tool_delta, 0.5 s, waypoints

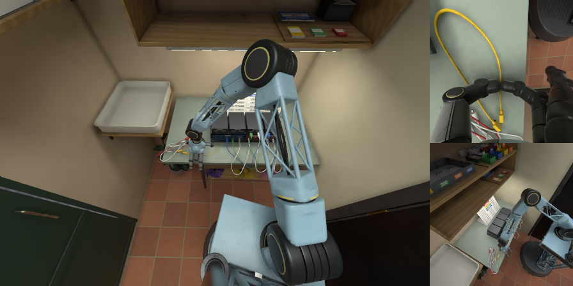R -104 890 494, 0 100 0, -17 0 -99, 0, tips 0 -12 158, 30 98 175, 0 7 160, -30 100 174. Base. Camera 899, 0 83 55, 100 0 0

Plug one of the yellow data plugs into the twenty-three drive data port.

R553517503500501521500t500506497i500497501m500490494r500496501 B500500500
